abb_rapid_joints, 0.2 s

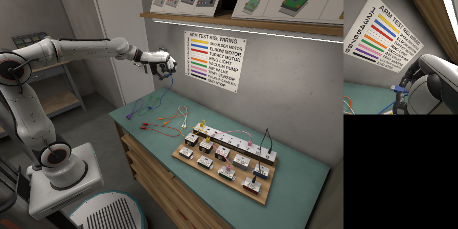R joints -18 -1 103 -72 47 59, 696 65 332, 36 -19 -91, 86 -30 40, 1, tips 24 51 154, 26 81 155, 9 64 89, -14 60 80, -31 60 72. Torso joints 504. Base. Camera 272 -702 731, 38 70 -60, 85 -52 -7
MoveAbsJ [-17.6,-0.8,103.4,-72.2,47.4,58.5], vmax, fine, tool0;
g_MoveTo 0.6;
Set_thumb [24.2,50.6,154.0];
Set_index [26.0,81.3,155.4];
Set_middle [9.2,63.8,88.9];
Set_ring [-14.2,60.0,79.6];
Set_little [-31.4,59.7,72.4];
Set_torso [504.1];
Set_base [0.0,0.0,0.0];

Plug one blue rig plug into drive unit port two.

MoveAbsJ [-17.6,-0.7,103.3,-72.1,47.4,58.4], vmax, fine, tool0;
g_MoveTo 0.5;
Set_thumb [27.6,70.6,144.2];
Set_index [30.0,62.8,145.2];
Set_middle [9.2,63.8,88.8];
Set_ring [-14.5,59.5,80.0];
Set_little [-30.9,59.7,72.4];
Set_base [29.0,5.9,0.0];
